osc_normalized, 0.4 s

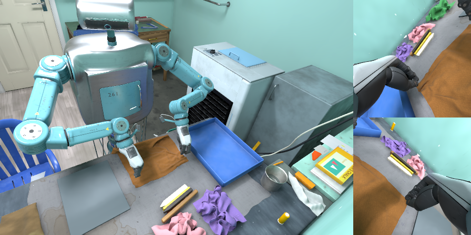R 453 -65 65, 3 1 -100, 100 7 3, 0, tips 13 40 123, 22 48 125, 4 50 125. L 446 175 64, 2 2 -100, -99 11 -2, 0, tips 15 -43 124, 22 -52 126, 4 -50 125. Base. Camera 945 -253 814, -62 46 -64, 53 84 9

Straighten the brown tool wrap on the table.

[-0.009, -0.021, -0.082, -0.012, 0.014, -0.024, -0.10, 0.005, -0.177, 0.008, 0.003, 0.169, 0.003, -0.002, 0.164, 0.005, -0.028, 0.022, -0.083, 0.000, -0.001, 0.035, -0.05, 0.000, 0.172, 0.003, 0.003, -0.173, 0.005, -0.001, -0.168, 0.004, 0.000, 0.000, 0.000]
